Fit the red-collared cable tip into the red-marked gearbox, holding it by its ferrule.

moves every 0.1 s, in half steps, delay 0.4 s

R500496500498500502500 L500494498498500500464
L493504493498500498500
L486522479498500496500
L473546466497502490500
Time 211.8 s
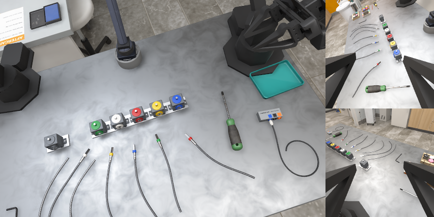C565 R319602322567546441436496424066 L541606338419549469489540591066

L462566455497504486500
L451582448494506478500
L444594443491508473500
L438602440489510469500
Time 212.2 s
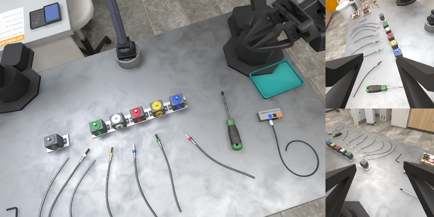C565 R319602322567546441436496424066 L540608337420550468490540591041

L436606442485514465500
L436604440483518463500
L438602436478520462500
L442600433474524460500
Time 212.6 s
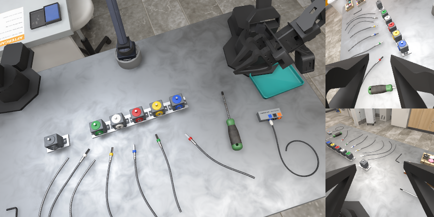C565 R319602322567546441436496424066 L532621328425559470498544590030

L443596431470526459500
L444594433468530459500
L442592437466534459500
L444588443464536463500
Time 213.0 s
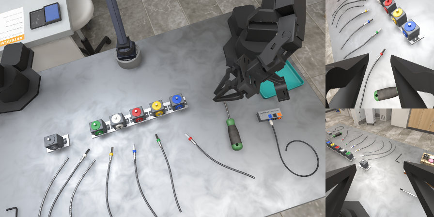C565 R319602322567546441436496424066 L521640319436571472517549585030

L451578448465534467500
L462564457469528473500
L473550466476522480500
L482530476483516488500
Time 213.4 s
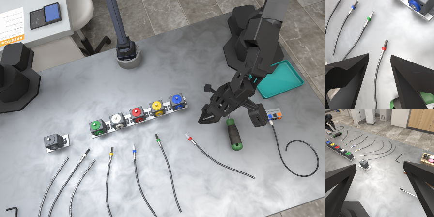C565 R319602322567546441436496424066 L513657310449581470544554571030

hold
hold
hold
L491490489496500500494
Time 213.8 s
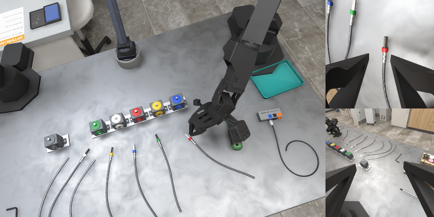C565 R319602322567546441436496424066 L508670306457584466563555555030

L487494485503500494500
L482498484513500485500
L482502484520500478500
L484506483521500472500
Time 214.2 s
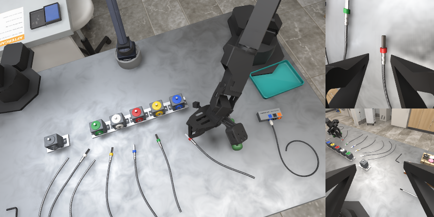C565 R319602322567546441436496424066 L507672305458584466565555552030

L490508483519500470500
L493510485519500470500
L495510486519498470500
L495512488519498472500
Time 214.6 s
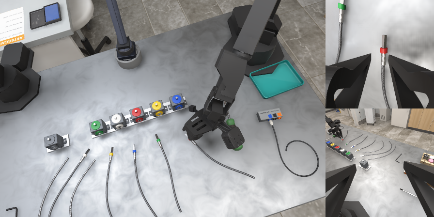C565 R319602322567546441436496424066 L506674304465590473568544559024

L495508488516498476500
L493504491512498481500
L493498491507498487500
hold
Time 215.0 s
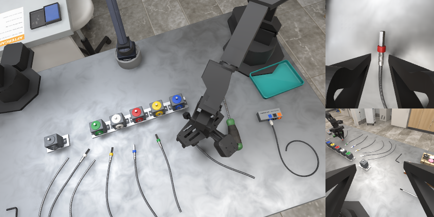C565 R319602322567546441436496424066 L506677303482597485572523566024

hold
hold
L491492493498502502495
L493496495498502502490
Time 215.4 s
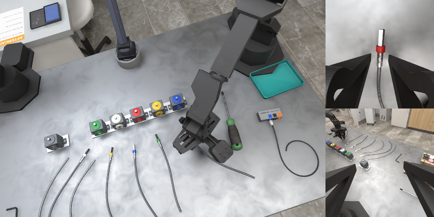C565 R319602322567546441436496424066 L506680302494600494573509568024

L494498497
L494498499
hold
hold
L496498500498500502485
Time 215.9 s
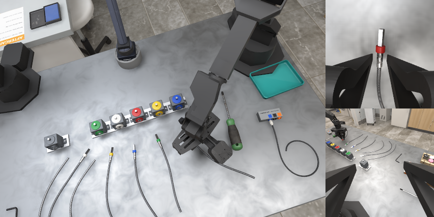C565 R319602322567546441436496424066 L506680302494600494573508568015

hold
hold
hold
hold
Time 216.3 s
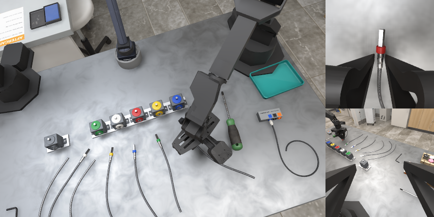C565 R319602322567546441436496424066 L506680302494600494574508567011

hold
L494464497493500507500
L493432495485502513500
L491400493478506520500
L487380487472512527500
L475374488471516529500
L457374492471520531500
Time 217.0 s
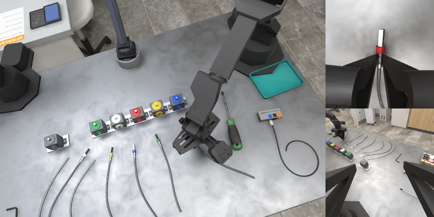C565 R319602322567546441436496424066 L506680303494600494573509567007

L427392493473522529500
L399416491476526526500
L375438492480528524500
L365460493484528520500
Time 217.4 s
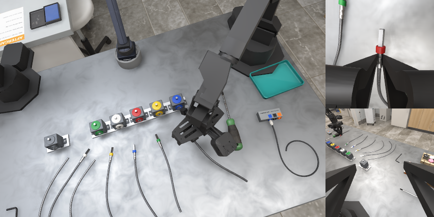C565 R319602322567546441436496424066 L503665302481597483576526560007

L367496496489528515500
L373522498495528511500
L394544502499526506500
L418560508500522504500
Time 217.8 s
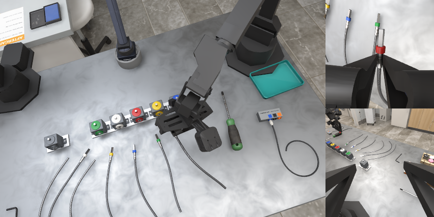C565 R319602322567546441436496424066 L489654301466591477579541545007

L443564515502514504500
L462560522500508502500
L474542525
L485526528
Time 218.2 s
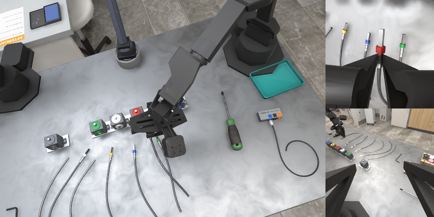C565 R319602322567546441436496424066 L471661302460590482584543532007

L488502525496500504500
L490482519495500507500
L493472511
hold
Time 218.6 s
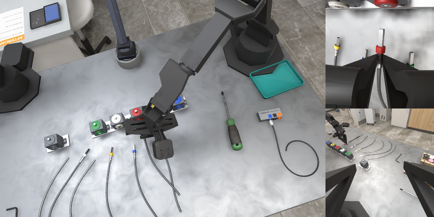C565 R319602322567546441436496424066 L466672306460590485586543529007

L492462499
hold
hold
L488462499
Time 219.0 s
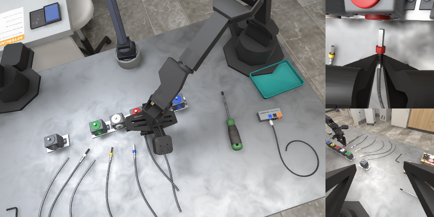C565 R319602322567546441436496424066 L465674309460590485586543529007

L486460501495500509500
L484458503
L482456504
hold
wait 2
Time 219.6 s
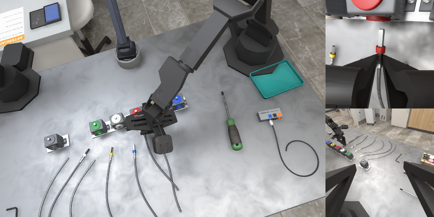C565 R319602322567546441436496424066 L465674309460590485585543529007

L490462497
hold
L491472495494500505500
L491480493496502504500
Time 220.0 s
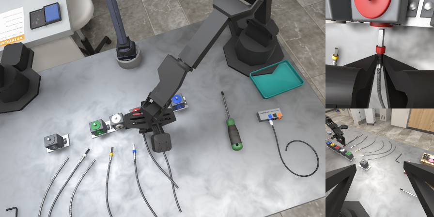C565 R319602322567546441436496424066 L464673311459590485585543529007

L489472495
L488462499495500507500
L488460499
L486460501493500509500
L484460505493502509500
L481462512495504509500
L474464527497506506500
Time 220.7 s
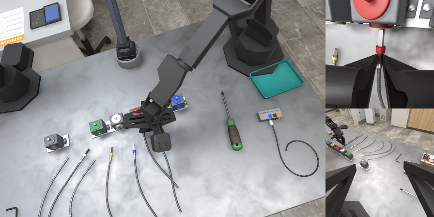C565 R319602322567546441436496424066 L464673311459590486585543529007

L468468541497510506500
L466468543
hold
L466468543
hold
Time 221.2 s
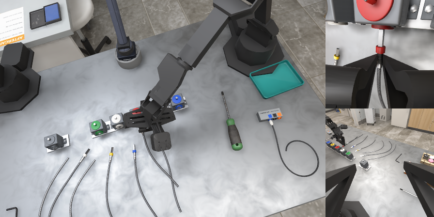C565 R319602322567546441436496424066 L464673311459590485585544529007

L470470541
L482484522498506504500
L494494503498502504500
L492486501496500504500
L488474503495500507500
L485472509495502507500
L480472518
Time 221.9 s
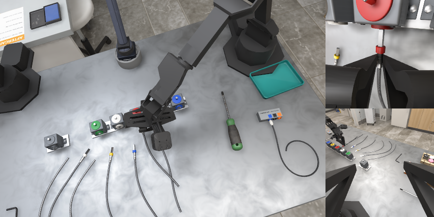C565 R319602322567546441436496424066 L464673311458590484585544529007

L473472531496506504500
L466470541498510504500
L468468539
hold
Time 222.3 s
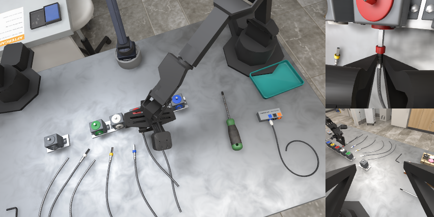C565 R319602322567546441436496424066 L464673311458589484584545530007

L471468529
hold
L474466523
L467466535497508506500
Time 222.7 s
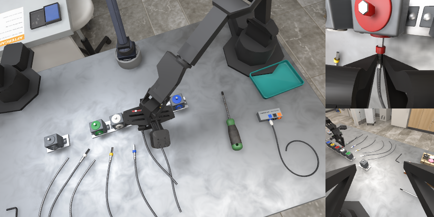C565 R319602322567546441436496424066 L463674313459590485585544529007

L459466552499510506500
L452466567499512506500
L447468581501516506500
L443468598501520508500
L438470608501522508500
L438470610
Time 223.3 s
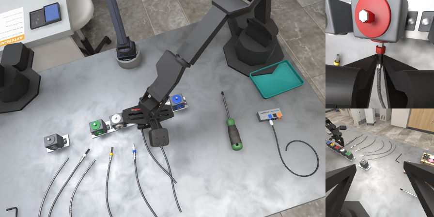C565 R319602322567546441436496424066 L463674314459590485585544528007

L439470604503522506500
hold
hold
L456470568499516506500
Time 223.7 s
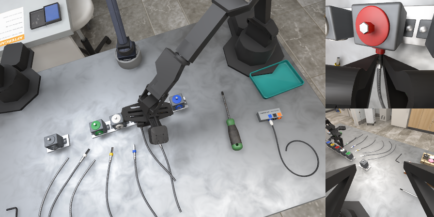C565 R319602322567546441436496424066 L462673316459590485585544529007

L471468535497508506500
L486466503495500507500
L500462478493496507500
L501460472493496507500
L501460470
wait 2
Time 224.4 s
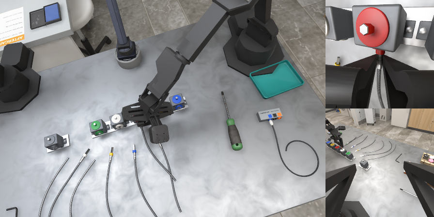C565 R319602322567546441436496424066 L462673316459590484585544530007

L495466484495498507500
L489470495495500507512
L490470497
hold
L490472499
L492468501
L500448504
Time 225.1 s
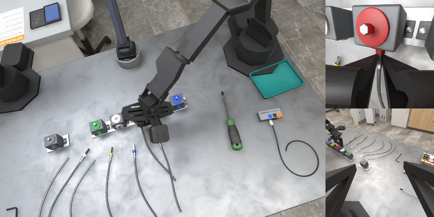C565 R319602322567546441436496424066 L463673316459590484585544530011

L509426505495500511500
L521400506490500523500
L530390501483498536500
L540388496480496544500
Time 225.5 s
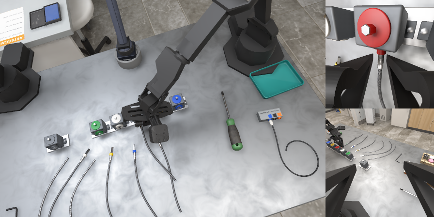C565 R319602322567546441436496424066 L462673316458590484584544530019

L544392494480494546531
L544400496484494544500
L542412496487494537500
L530434497493494529500
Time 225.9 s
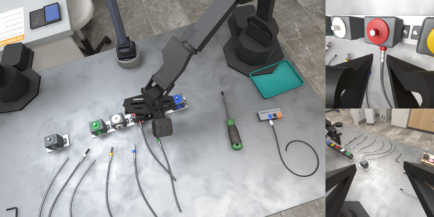C565 R319602322567546441436496424066 L465664318452586482581551527019

L518454496496494518500
hold
hold
hold
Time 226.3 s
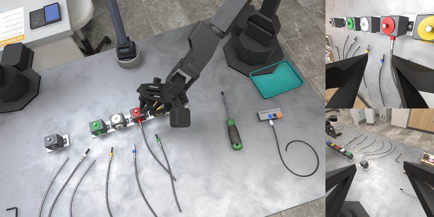C565 R319602322567546441436496424066 L472651318435572475568570521037

hold
hold
hold
hold
